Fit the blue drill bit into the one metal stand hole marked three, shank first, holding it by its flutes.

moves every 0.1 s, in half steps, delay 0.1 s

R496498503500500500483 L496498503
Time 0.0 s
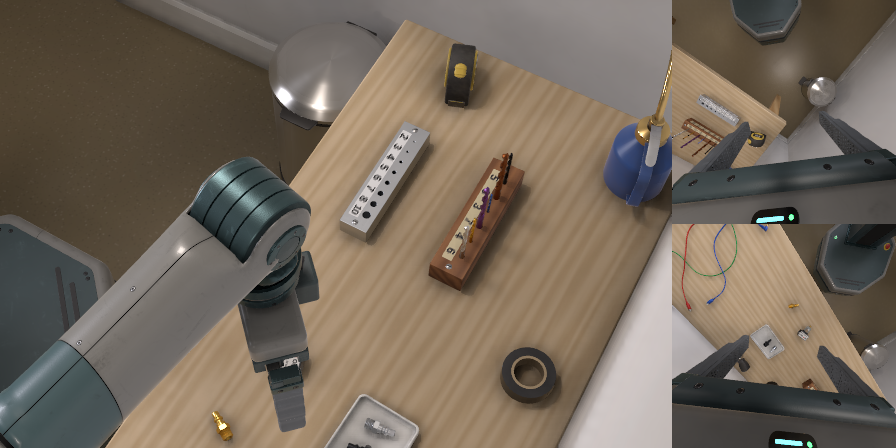C560 R481733346500600500474500596128e416680292 L490721491500600500473500596128e418642535

R506500515500502498500
R521502537499508494475
R540506565499514490500
R555510587498522484483
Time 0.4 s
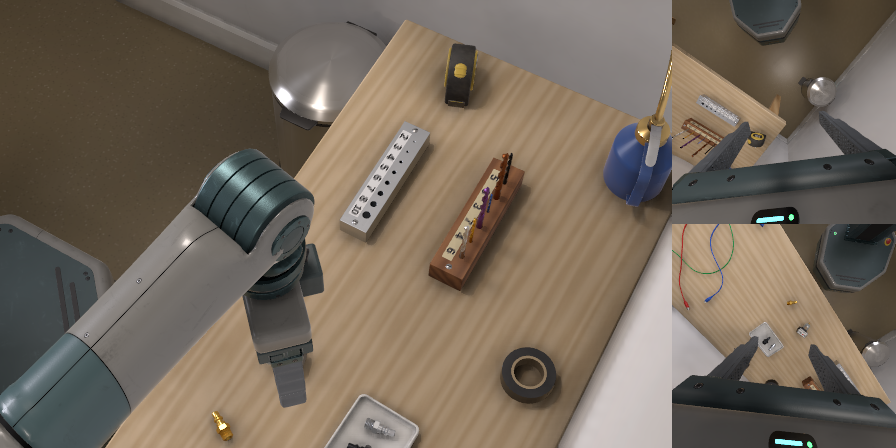C560 R484733350502600500477501597094e420681294 L490721491500600500473500596128e418642535

R562514598497526482500
R565514602497528480483
R565514602497528480500
R565514602497528478484
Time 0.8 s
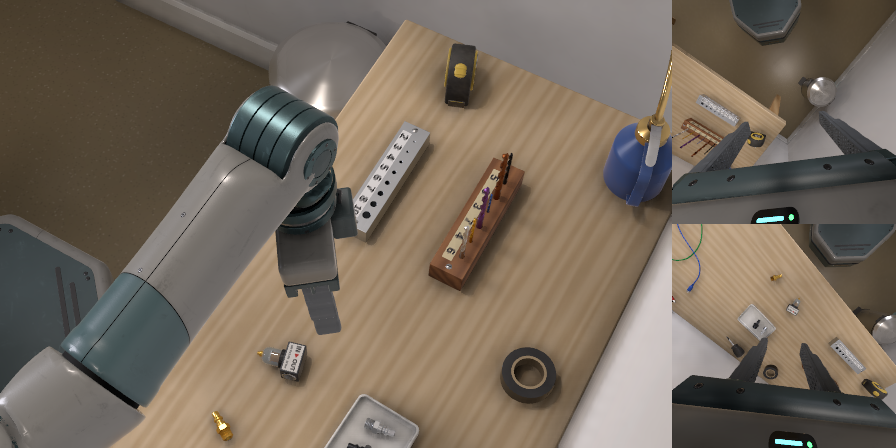C560 R495736367512599497493504600060e433685306 L490721491500600500473500596128e418642535

R565516602497528478500
R565518602497528478483
R565520602499528478500
R565522602499528478483
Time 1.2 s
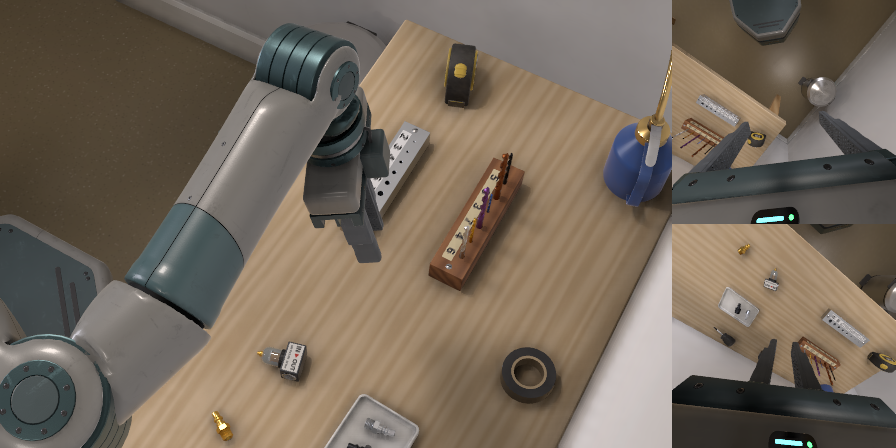C560 R507740384523597492511506599028e444688321 L490721491500600500473500596128e418642535

R563524600499528478500
R562526598497528478500
R562528598497528478500
R562530596497528478500
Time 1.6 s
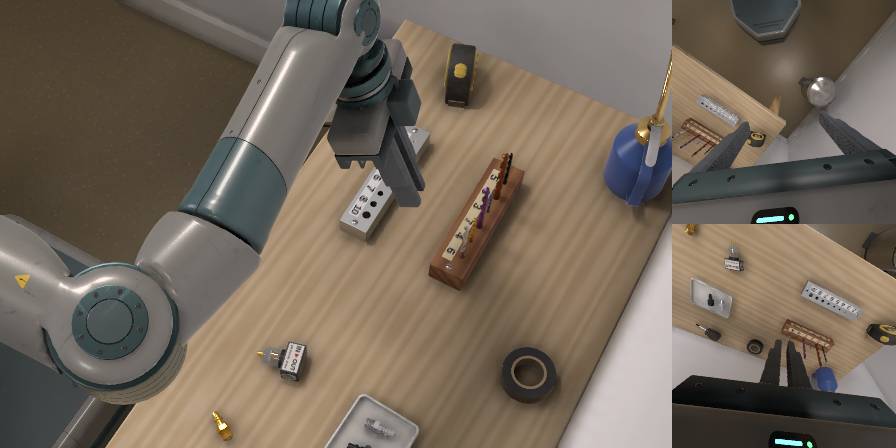C560 R518745401533593486528505596011e453692338 L490721491500600500473500596128e418642535

R559530591497528478500
R552528580497528478500
R539524561497524480500
R526516543497520482500
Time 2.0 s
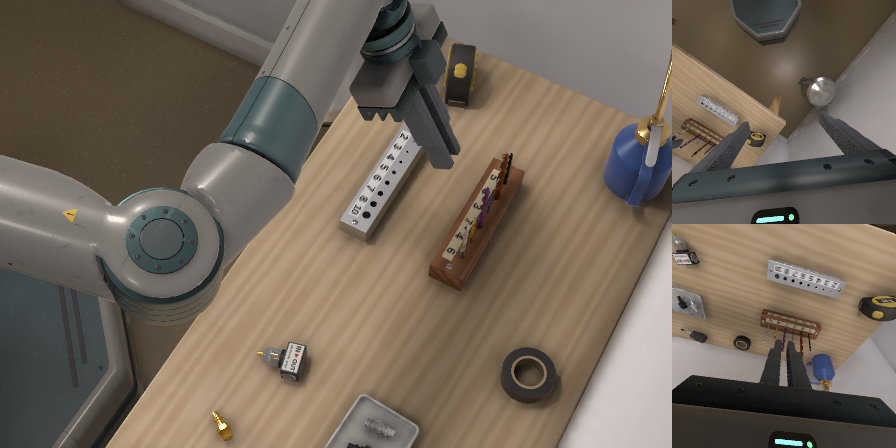C560 R528750416540589478544502590011e458696357 L490721491500600500473500596128e418642535

R516510524498512488500
hold
hold
R498498500
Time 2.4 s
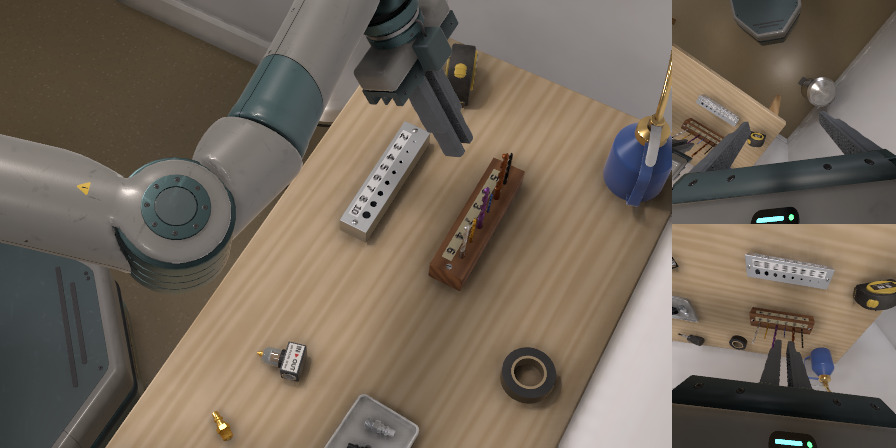C560 R530752419543587475549501587011e459697361 L490721491500600500473500596128e417642535

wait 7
R496496501
hold
hold
R496496501
hold
hold
R506514497
R515532492
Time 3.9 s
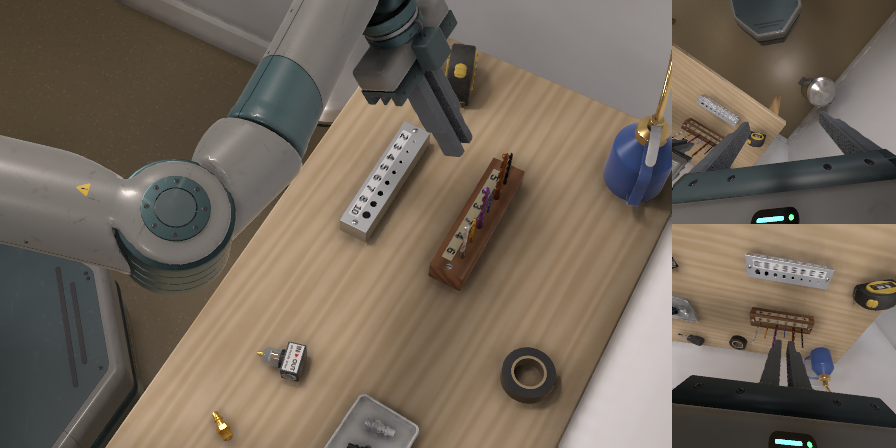C560 R530752419543587475549501587011e459697361 L490721491500600500473500596128e418642535

R522550487
R524552486
R524552486
R524550486
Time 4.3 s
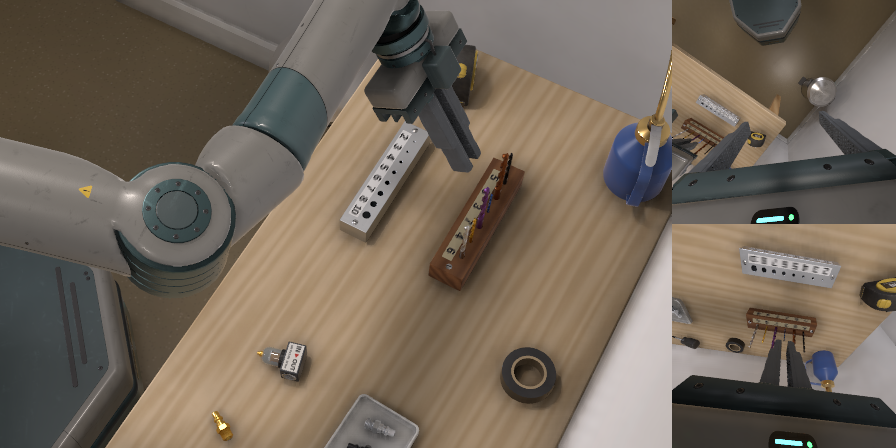C560 R534760417543587475549501587011e458700362 L490721491500600500473500596128e418642535

R524552486
R522552487
R520546487
R518538487
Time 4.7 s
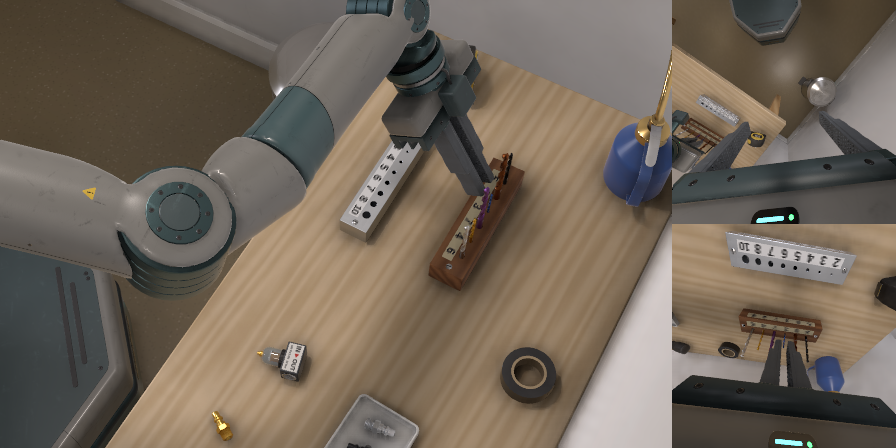C560 R539769414543587475549501587011e458704364 L490721491500600500473500596128e417642535

R513526492
R507516495
hold
hold
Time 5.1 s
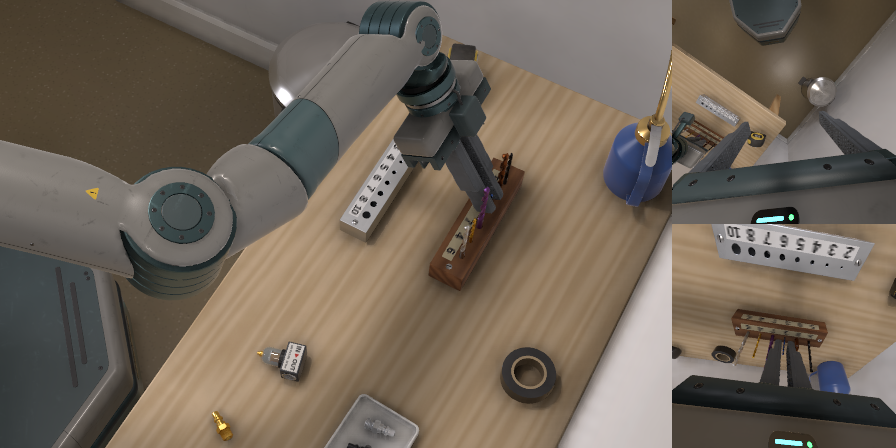C560 R541774413543587475549501587011e457706365 L490721491500600500473500596128e417642535

hold
R496498501500500498490
hold
hold
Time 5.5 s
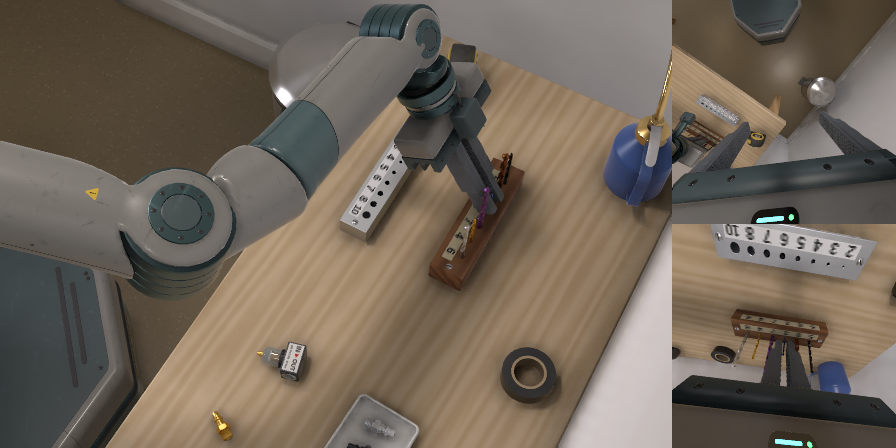C560 R541774413544586475549500587002e457706364 L490721491500600500473500596128e417642535

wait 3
R498490500
R498478500
R498462500
R496450501
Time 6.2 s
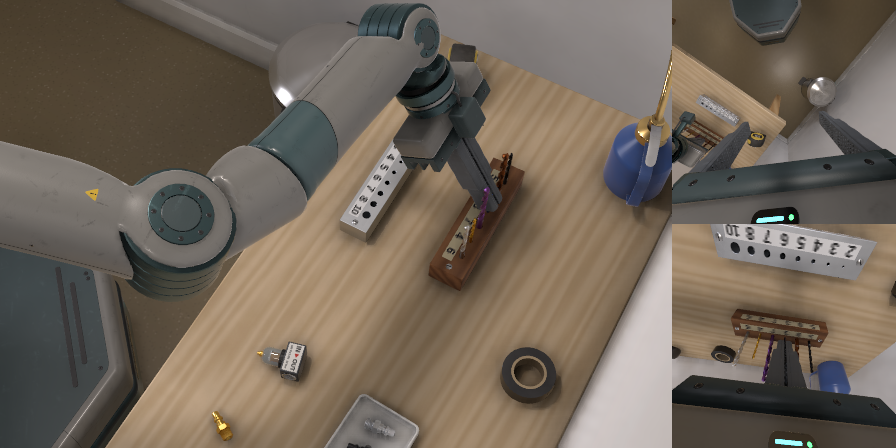C560 R541773413544586475549500587001e458704364 L490721491500600500473500596128e418642535

R487442506
R476440514
R457452526
R439472539500502502500
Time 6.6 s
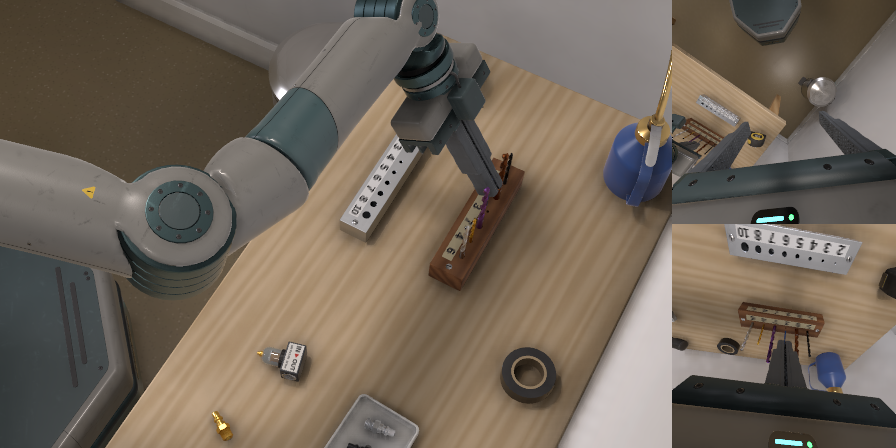C560 R539763414544586475549500587001e458700362 L490721491500600500473500596128e417642535

R431488552
R430496560
R435498568500500500500e501516538
R437500570e500520544
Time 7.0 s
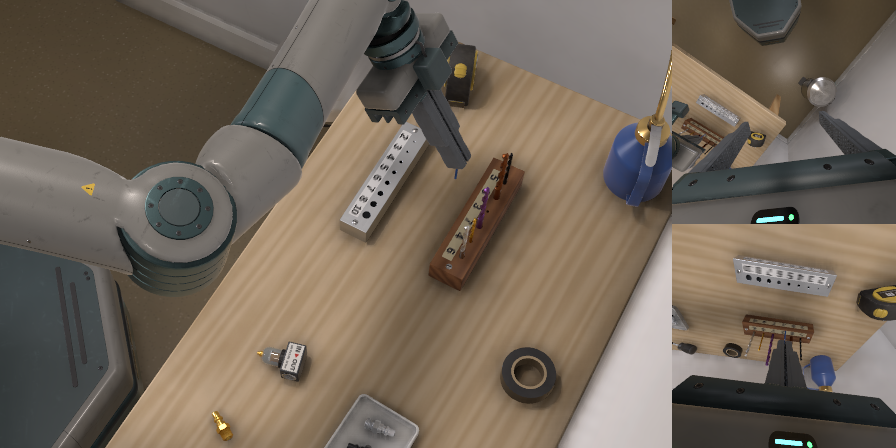C560 R528761423543587475550500587001e459701365 L490721491500600500473500596128e418642535

R443504567
R448510560
R462514544
R476518528
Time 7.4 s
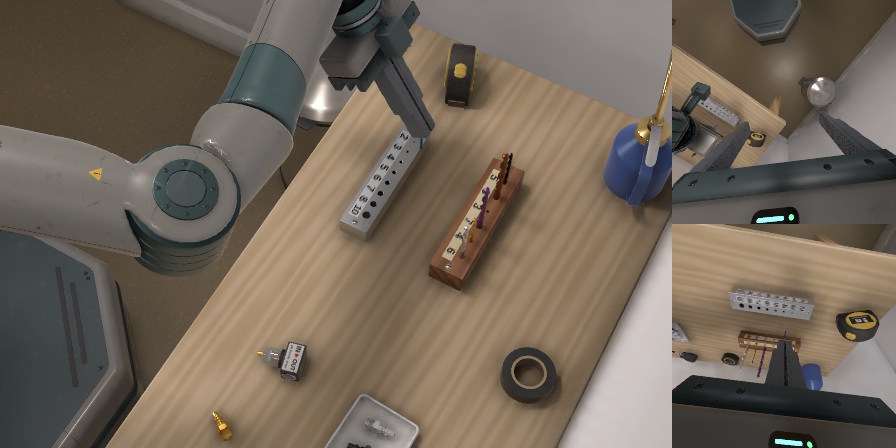C560 R519763434544586475549500587001e458704372 L490721491500600500473500596128e418642535

R488512512
hold
hold
hold
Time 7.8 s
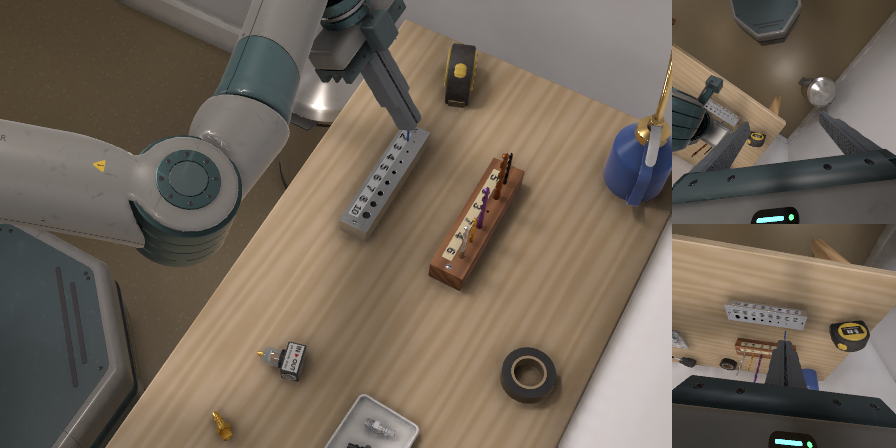C560 R517765436543587475550500587001e458705373 L490721491500600500473500596128e418642535

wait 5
R498508500
R498516500
R498522500
R498520500
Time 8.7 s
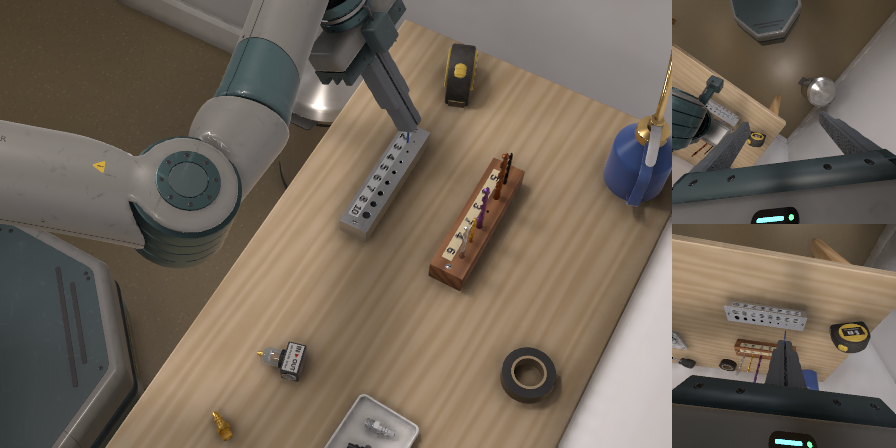C560 R517767436543587475550500587001e458707373 L490721491500600500473500596128e418642535

R498518500
R498514500
R498510500
R498508500
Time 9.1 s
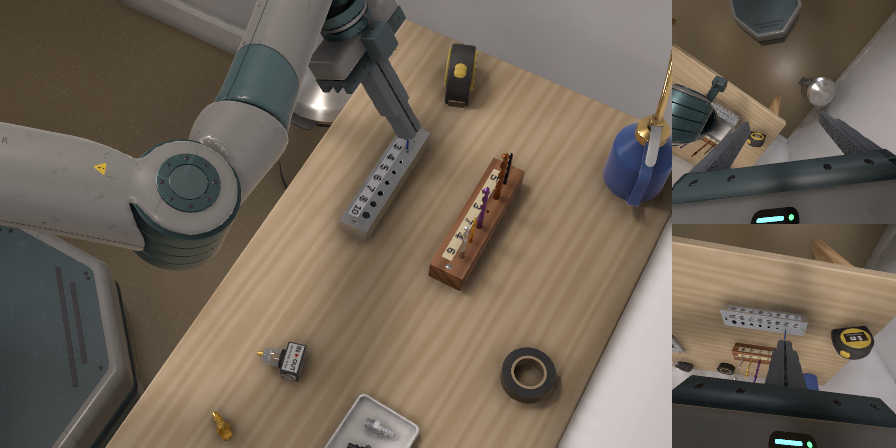C560 R517770436543587475550500587001e458708373 L490721491500600500473500596128e418642535

R498508500
R498508500
hold
R496504501
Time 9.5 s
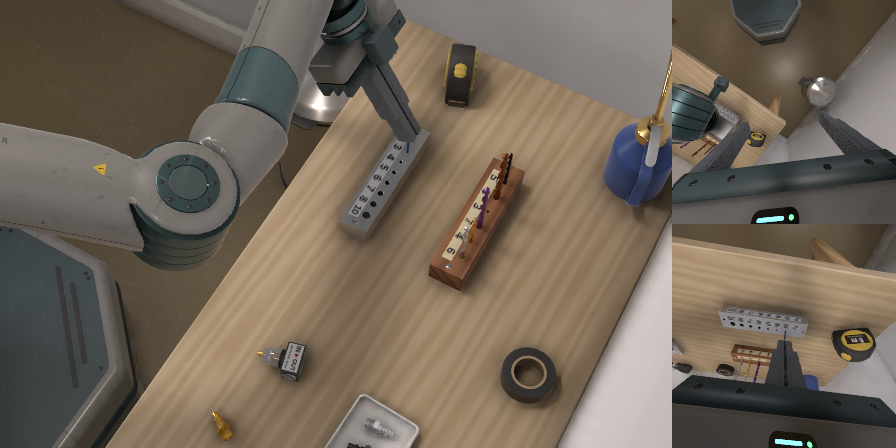C560 R517772436543586475550500587001e457709373 L490721491500600500473500596128e418642535

hold
hold
R496504501
R496510501
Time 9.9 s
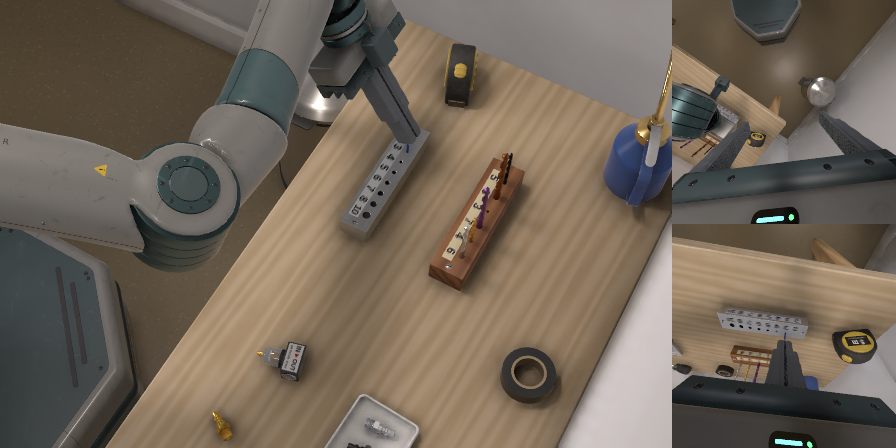C560 R517772436544586475550500587001e457709373 L490721491500600500473500596128e418642535

R498514500
R498514500
R498512500
R496508501
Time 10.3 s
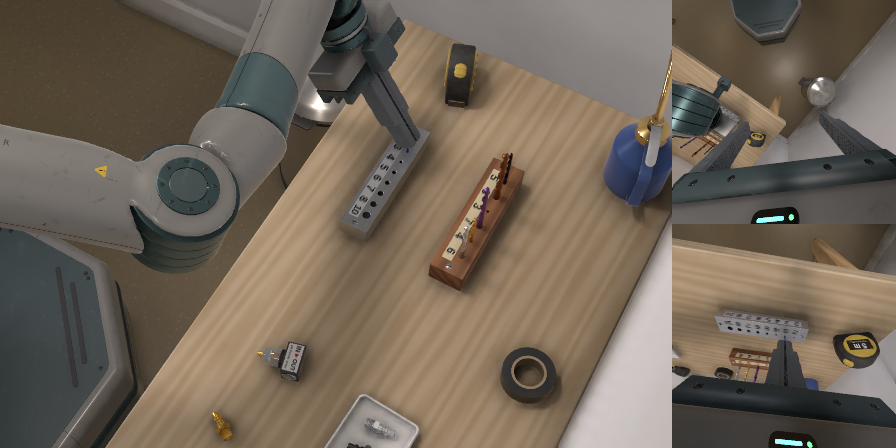C560 R517775436543586475550500587001e457710374 L490721491500600500473500596128e418642535

hold
hold
hold
R498498500500500500529
hold
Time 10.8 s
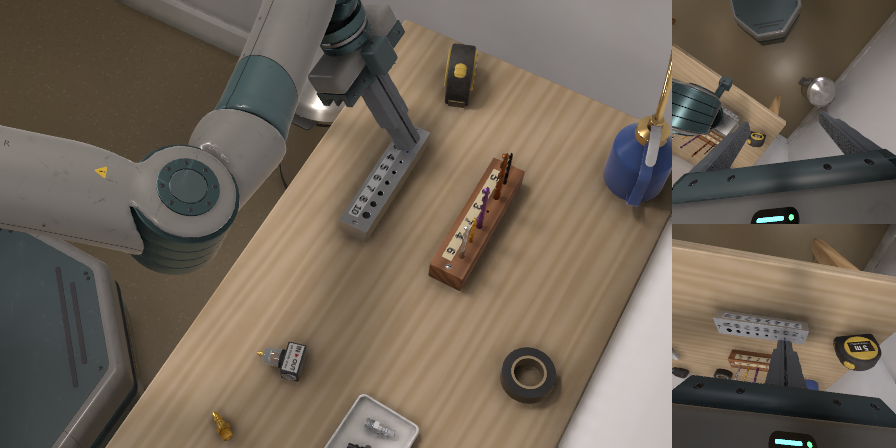C560 R517776436544586475550500587001e457710374 L490721491500600500473500596128e418642535

hold
hold
R498494500
R498480500
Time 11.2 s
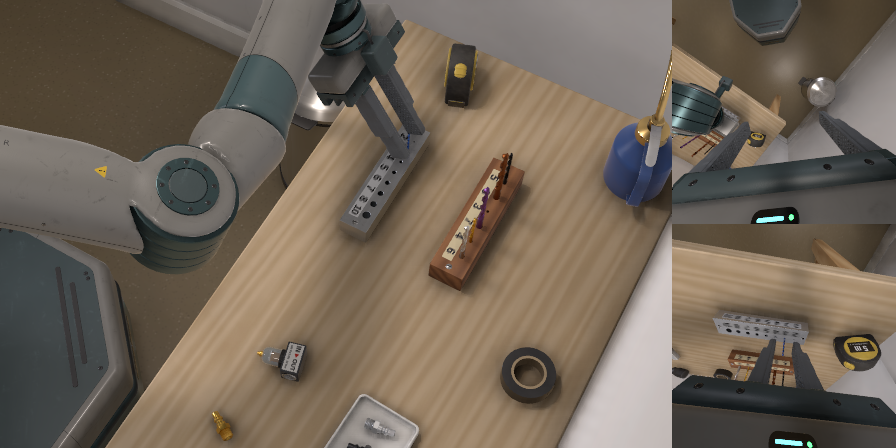C560 R517776436544586475550500587030e457710374 L490721491500600500473500596128e418642535

R498462500500500500530
R498438500
R498424500
R496416499
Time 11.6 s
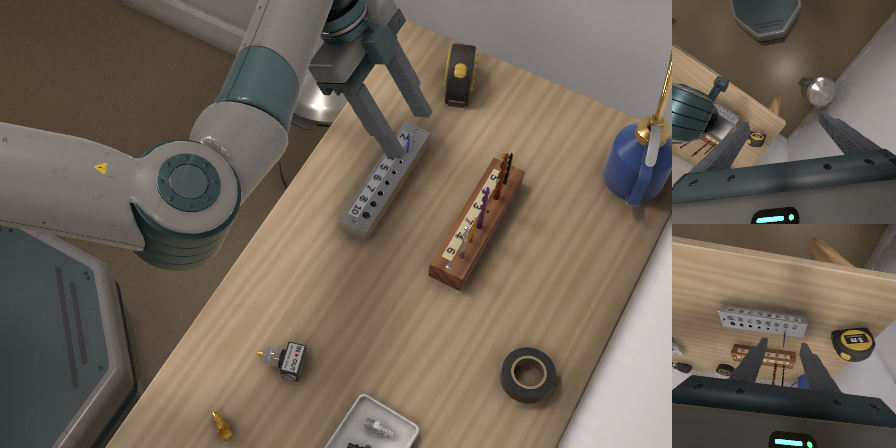C560 R517767436544586475549500587060e458706373 L490721491500600500473500596128e418642535

R498416500
R498428500e512450500
R498444500e510454503
R496468501
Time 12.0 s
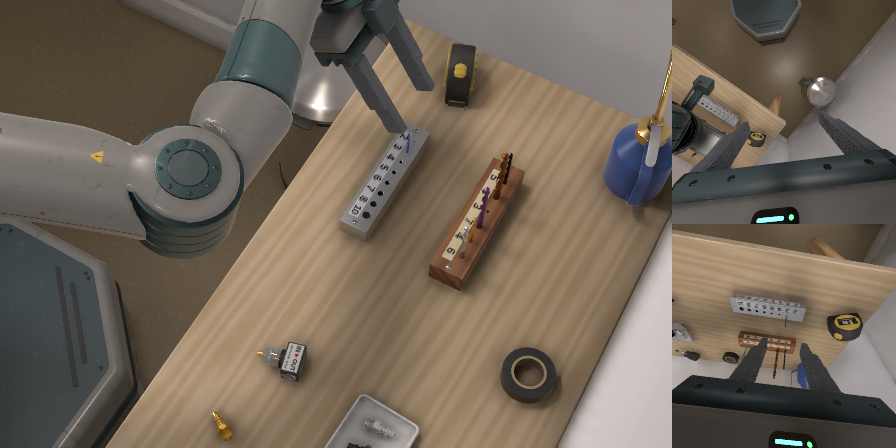C560 R517755436544586475549500587060e460698372 L490721491500600500473500596128e418642535

R496484501
hold
hold
hold
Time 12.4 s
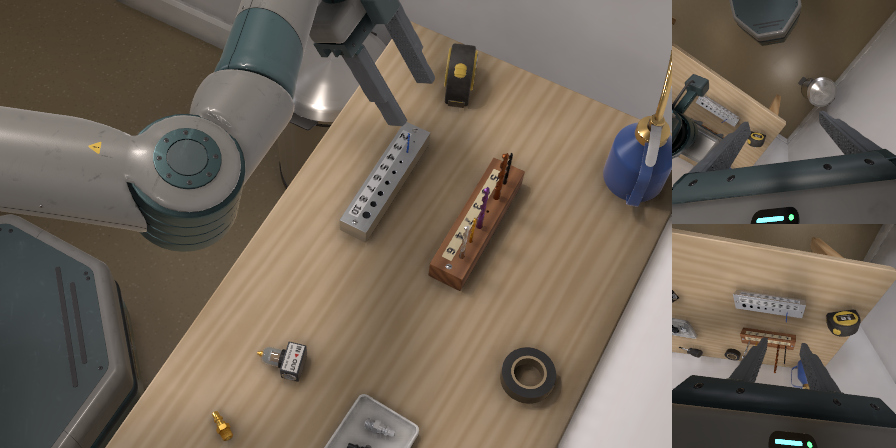C560 R517753436543586475550500587060e460696372 L490721491500600500473500596128e418642535

hold
hold
hold
hold
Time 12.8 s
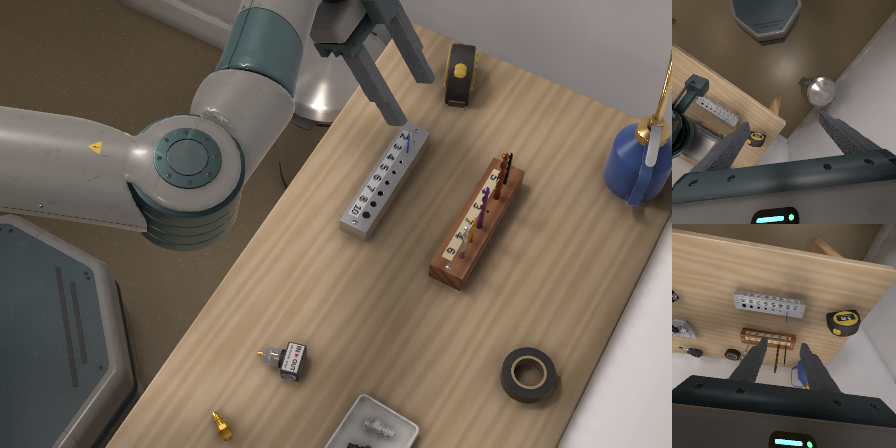C560 R517753436543586475550500587060e460696372 L490721491500600500473500596128e418642535

hold
hold
hold
hold
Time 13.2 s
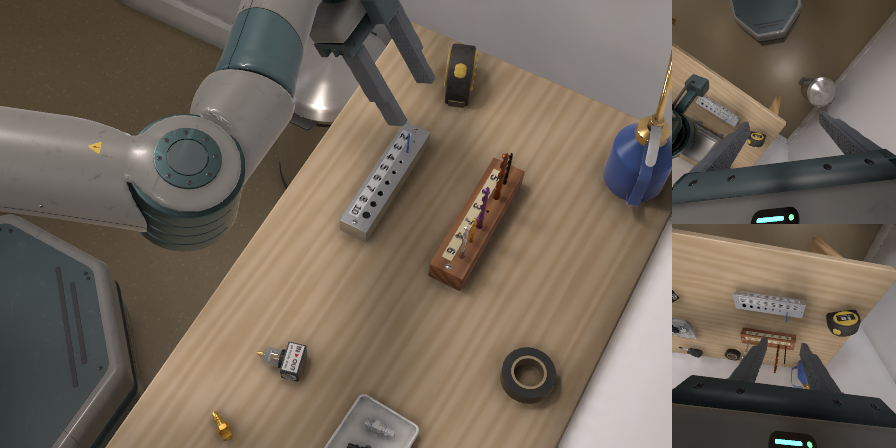C560 R517753436543586475550500587060e460696372 L490721491500600500473500596128e418642535

done
